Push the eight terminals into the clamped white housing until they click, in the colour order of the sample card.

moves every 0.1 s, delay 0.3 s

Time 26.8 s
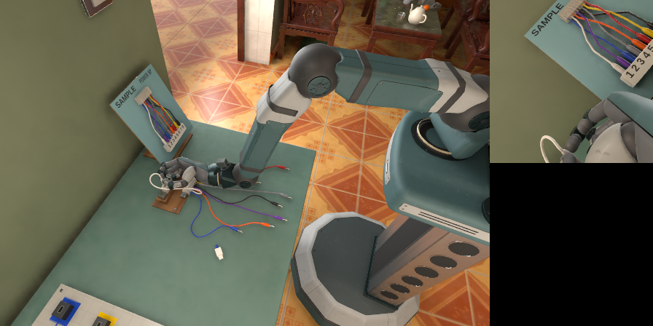C551 R440658361418501443443508582000t517536606i520554608m506546562e531575366

Rt501508496i501493496
Rt500509495i501492495
R500501500501500498500t501513493i502489493m500499501
R501502500505500494500t502520487i504482487m500499502
R501502500509499491500t503526481i506477481
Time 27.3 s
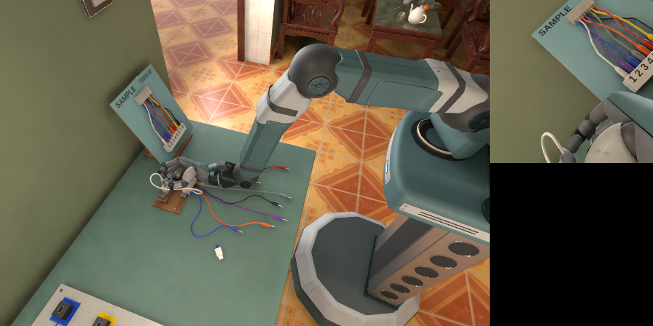C551 R440658361418505443443501582000t518536607i519554608m506546562e531576367

R501502500511499488500
R501503500512498487500t503526481i506476480m500500499
R502503501512498487500i506476480
R503503501511497488500
R503505501507498492500
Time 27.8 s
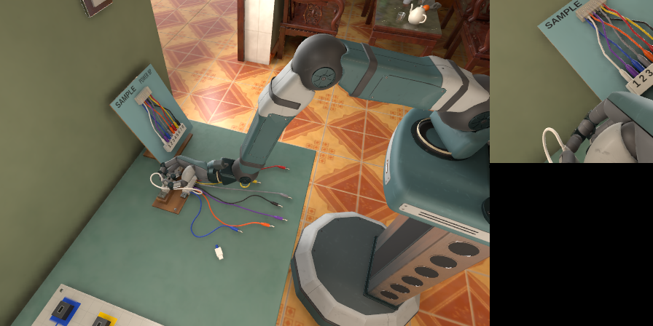C551 R440659361420520443442500581000t519538607i519555609m506545564e532570367

R504507501503499496500
R504509501
R505511500
R505513500
R505514500i506474478
